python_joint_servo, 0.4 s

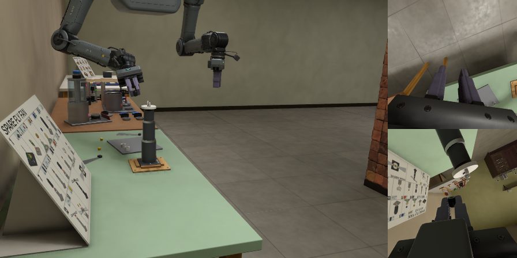R joints -12 28 -39 108 41 -32 -147, 467 -220 282, 87 -9 -47, 23 95 23, 14. L joints -29 3 -2 129 9 -101 -139, 263 256 274, -1 0 -100, 74 -67 0, 27. Torso joints 675. Base. Camera 1653 -607 438, -86 46 -23, 47 88 3
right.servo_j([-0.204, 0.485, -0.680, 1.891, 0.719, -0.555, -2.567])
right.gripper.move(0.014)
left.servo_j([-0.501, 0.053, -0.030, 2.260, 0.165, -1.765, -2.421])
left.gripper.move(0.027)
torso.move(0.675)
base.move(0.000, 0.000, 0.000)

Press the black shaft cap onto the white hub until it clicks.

right.servo_j([-0.104, 0.324, -0.828, 1.632, 0.946, -0.228, -2.828])
right.gripper.move(0.000)
